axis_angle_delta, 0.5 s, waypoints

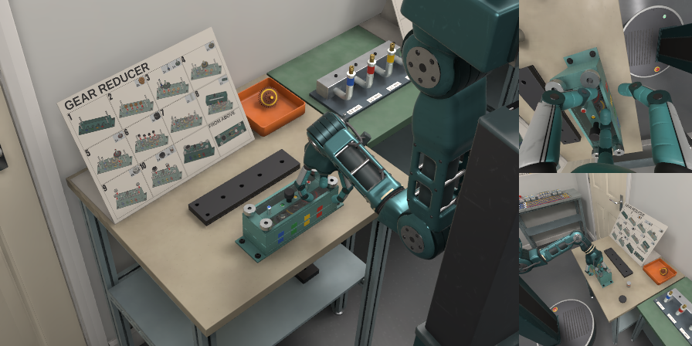R 365 -14 96, 0 0 -100, -79 61 0, 40, tips 0 -23 150, 27 15 152, -27 16 153. Base. Camera -499 666 1243, 61 -37 -71, -53 -85 -1

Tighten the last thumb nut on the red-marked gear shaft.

position: 1.1 -3.2 0.1; rotation: -0.58 0.71 -0.40 0.4; gripper: 4.9; thumb: 0.0 -1.2 0.3; index: 0.0 0.0 0.0; middle: 0.0 0.0 0.0
